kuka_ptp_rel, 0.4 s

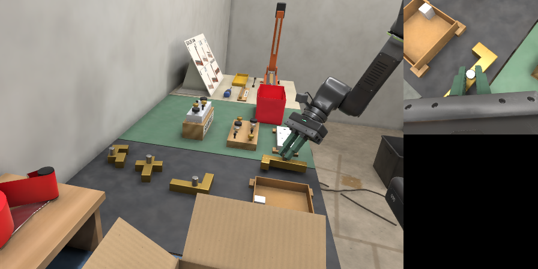R joints 29 38 122 -95 -39 -149, 486 -72 55, 48 44 -76, 68 -74 0, 15. Torso joints 430. Base. Camera 584 705 450, 18 -89 -42, -97 -22 5

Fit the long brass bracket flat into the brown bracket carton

PTP_REL {A1 -0.96, A2 -8.15, A3 0.51, A4 -8.42, A5 -0.98, A6 11.99}
GRIP(0.0)
